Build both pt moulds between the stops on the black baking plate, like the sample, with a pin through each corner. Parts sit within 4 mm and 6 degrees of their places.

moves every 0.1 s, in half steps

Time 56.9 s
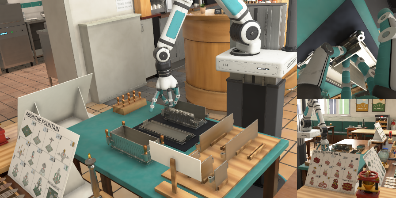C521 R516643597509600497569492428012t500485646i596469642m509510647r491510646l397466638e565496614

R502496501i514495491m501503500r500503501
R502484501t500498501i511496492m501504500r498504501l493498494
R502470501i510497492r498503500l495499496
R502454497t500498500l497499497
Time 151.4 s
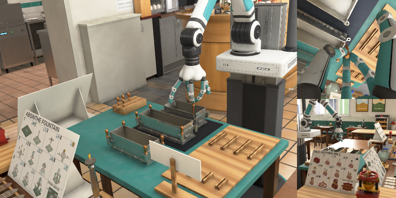C521 R539618544499600501536501407007t500489645i589471645m507510646r493509646l411471645e589487601

R507532493
R500516500
hold
R500498504
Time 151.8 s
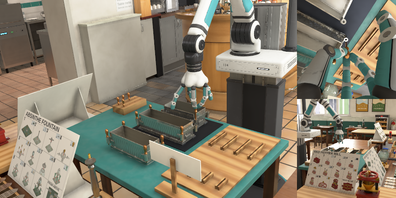C521 R540622542500600500536500407007t500489645i589471645m507510646r493509646l411471645e588489598

hold
R499500502
R500504500
R500508500498500499500
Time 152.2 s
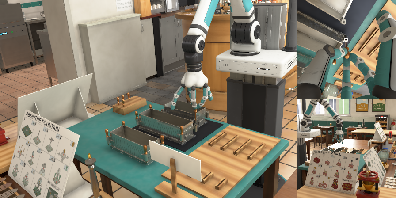C521 R540623542500600500536500407007t500489645i589471645m507510646r493509646l411471645e588489598

R499508502
R497508501t500523483m487480483r516481483
R498510499
R500510500499500497500
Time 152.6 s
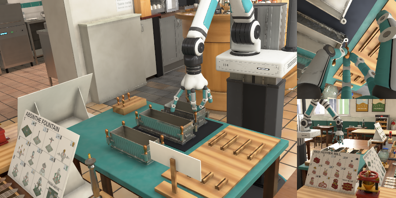C521 R539625542500600500536499407007t500489645i589471645m507510646r494509646l411471645e586490596

R501508503
R498508503
R501510503
R501510503
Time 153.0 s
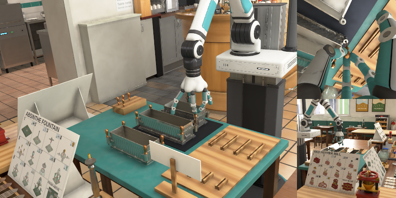C521 R539628542502600499536499407007t500489645i589471645m507510646r494509646l411471645e585491595

R498508503
R498508503
R500510504
R500510504
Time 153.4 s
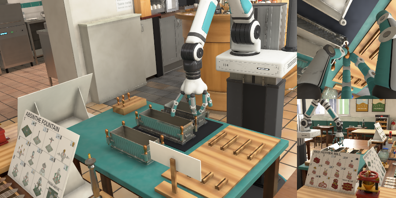C521 R539630542502600499536499407007t500489645i589471645m507510646r494509646l411471645e584492594

R499508502
R499508502
R501510503
R501510503
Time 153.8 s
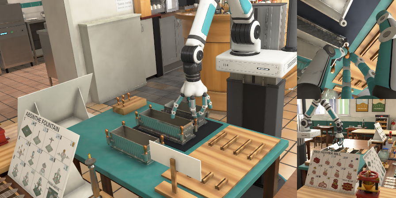C521 R539633542502600499536499407007t500489645i589471645m507510646r494509646l411471645e582493593

R501510503
R499508502
R499508502
R498510503
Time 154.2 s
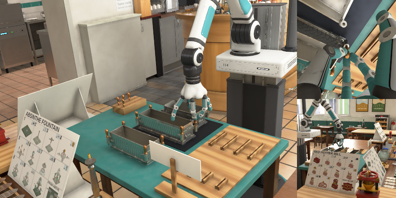C521 R539635542502600499536499407007t500489645i589471645m507510646r494509646l411471645e581494592

R500510504
R501508503
R499508502
R499504502
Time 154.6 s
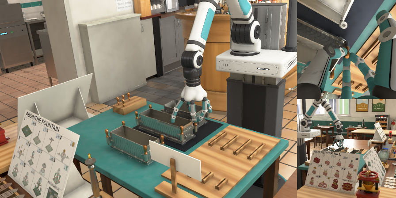C521 R539637542502600499536499407007t500489645i589471645m507510646r494509646l411471645e580495590

hold
hold
hold
hold
R497500505
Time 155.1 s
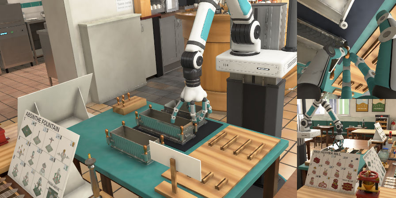C521 R539638542502600499536499407007t500489645i589471645m507510646r494509646l411471645e580495590

hold
Rt500523484m485480483r515480483
hold
hold
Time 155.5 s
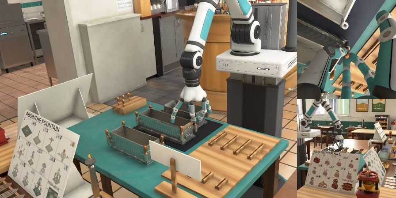C521 R538638542502600499536499407007t500489646i589471645m507510646r494509646l411471645e580496591

R501498503t500512493m492489493r508490493
R501496503t500500499m500499500r501500500
Rt500499500m501500500r500501500
Rm500501499
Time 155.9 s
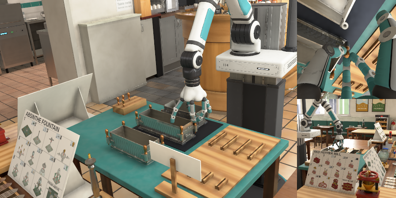C521 R538638543502600499536499407010t500486646i589471645m508511647r493510647l411471645e580495591

Rt500500499m500501499r500501499
Ri502499499m500501499r499501499l498500499
Rt500497499i503499499m502503499r497503499l497499499
R499498502t500497500m502503500r497503500
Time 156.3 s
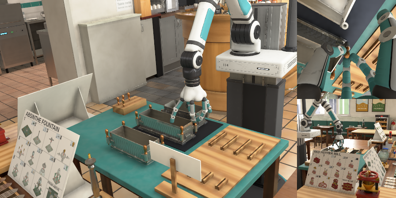C521 R538638543502600499536499407014t500485645i592470644m509513645r491512646l409470644e580495591

Ri503499499r498503500l497499499
Ri505498497m500501501l495498497
Ri509497495l491497495
R501492503t500497501i512496492m501501501r498502501l488496492
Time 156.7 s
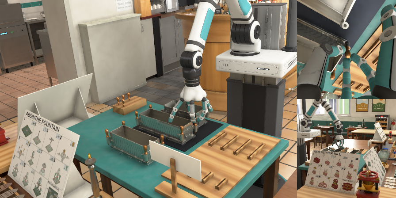C521 R538637542502600499536499407019t500483646i599468640m510515646r490514646l402468640e580495591

R501478503i512496491l488496492
R499464506i510497492r499502500l490497492
R492452514500498500500i508498494m501501500l492497494
R477456533i505498496
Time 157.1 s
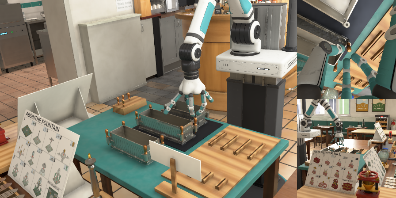C521 R537630544501600499537499407023t500481647i610464632m511515647r489516646l391464632e583492595

R456476560500498500500l497499497
R438494584500498500500
R427500598500496500500l499500499
R424500603502496501500
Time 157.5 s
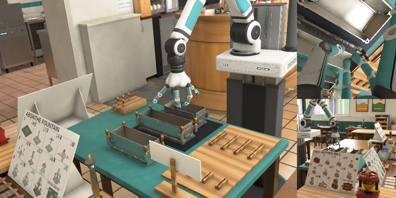C521 R523628563502600499539498408023t500481647i612463630m512516647r489516646l388463629e580490603

R425500604502496501500i500500499
R427500603501496503500
R424502603i501500499
R424502603502496501500
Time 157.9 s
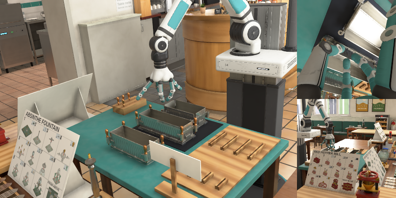C521 R508628583501600499541498409023t500480647i610464632m512516647r489516646l387463629e572492611

R424504603502496501500i502500498
R424506603502496501500i504499496
R425506602
R425506602501496503500i502499498
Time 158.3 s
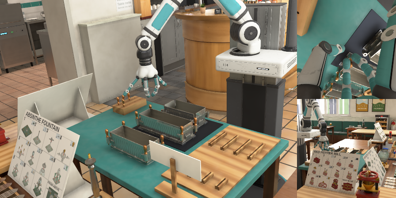C521 R489629609501600499544498410023t500481647i611464631m512516647r489516646l387463629e563496619

R427506603i502499498
R427506603502496501500i504499497
R425504602503496502500
R426502600i502499498
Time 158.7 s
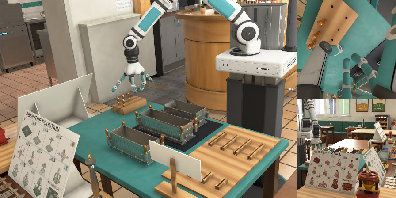C521 R472631631501600500547499412023t500481647i613464629m512516647r489516646l387463629e553504629

R432500594501498503500
R446500575501496503500
R469500546
R486498522
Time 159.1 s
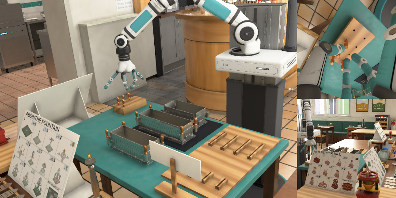C521 R461631646500600500548500413023t500480647i613463629m512516647r489516646l387463629e546512636

hold
R502498501500500500500
hold
hold
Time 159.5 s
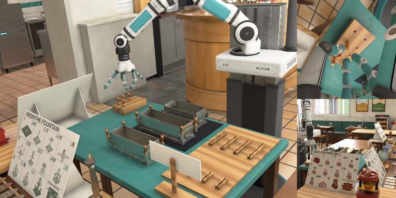C521 R461632646500600500548500413023t500480647i613463629m512516647r489516646l387463629e545512637

hold
R503496499
R504496498
hold
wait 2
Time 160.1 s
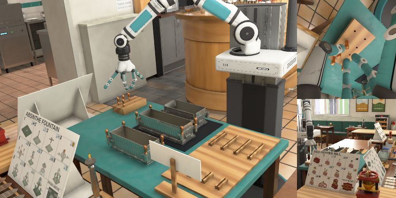C521 R461631646500600500548500413023t500480647i613463629m512516647r489516646l387463629e546512636

R504510498
R502524497
R501530498
R503528499t500502500m499499500r500499500
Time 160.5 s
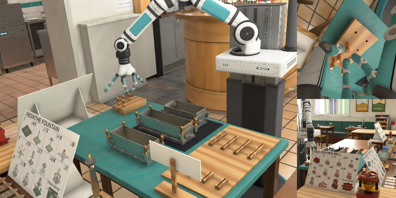C521 R461637645500600500548499413023t500481647i613463629m512516647r489516646l387463629e544515636

R503524499t500505500m497496500r502496500
R503518499t500505500
R504512500t500505500m497496500r503496500
R504506500t500505500m497495500r503496500
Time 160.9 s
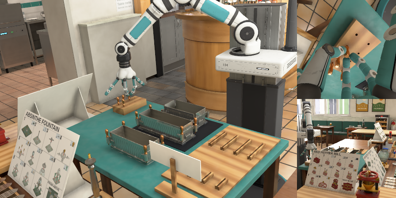C521 R461641645500600500548500413013t500486647i613463629m509512647r491512647l387463629e542517637

Rt500505500m497495500r503496500
R502498501t500501500m499499500r503496500
Rt500506497m496495497r503497498
Rt500516489i497501503m491487490r508489491l505501504
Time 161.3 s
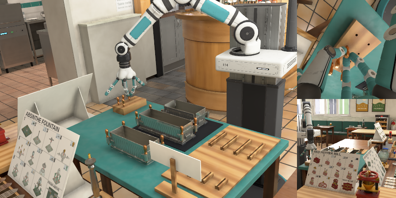C521 R461641645500600500548500413009t500488647i613463629m508511648r492510647l387463629e542517637

Rt500525482i494502505m486481484r512483485l506502505
Rt500520487i493503506m489484488r510487489l506502505
R503490499t500518488i494502505l506502505
R503478499i494502505l506502505
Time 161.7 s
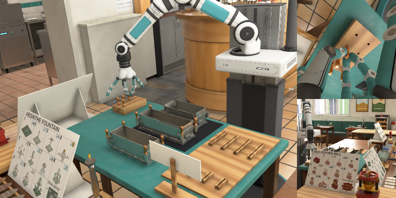C521 R461640645500600500548500413007t500489646i606466635m507510647r493509646l395466635e542517637

R504450498i494502505l506502504
R508414495i494502504l506502504
R526398481503500499500l506502504
R554408458504502498500t500520487m489484488r510486490l507502504
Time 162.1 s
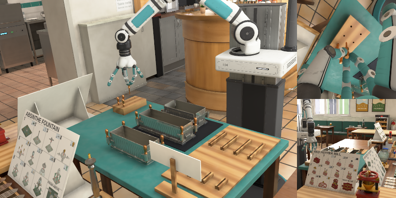C521 R465622642500600501548501412007t500489646i599468640m507510647r493509646l402468640e549508635

R579436438502504497500t500522485i496501503m487482486r512485488l507502504
R594470424503504495500t500524483i494502503m486480484r513483486l507502504
R602492420504504493500t500525481i496501502m486479482r514482484l506502503
R603498418504504493500i500500499
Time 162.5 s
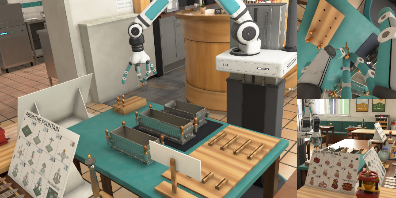C521 R485616625503600504545502411007t500490646i594469643m507510647r493509646l410470645e564495627

R604498416505504496500i498501501r513482485l502501501
R606500417505504496500i496501502
R603500418504504493500
R603498418504504493500
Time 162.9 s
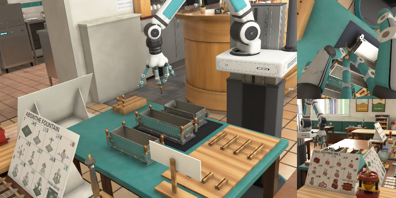C521 R508616607506599508543505410007t500490646i591470644m507510647r493509646l411471645e577488621

R603498418503504495500i498501501
R603500418503504495500
R601500417504504493500
R601500417504504493500
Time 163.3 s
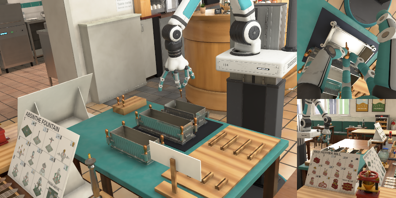C521 R531616588510599512540507409007t500490646i590471645m507510647r493509646l411471645e588484616

R600500419503504495500
R598500422503504495500
R583504434501504494500
R560514453500504496500
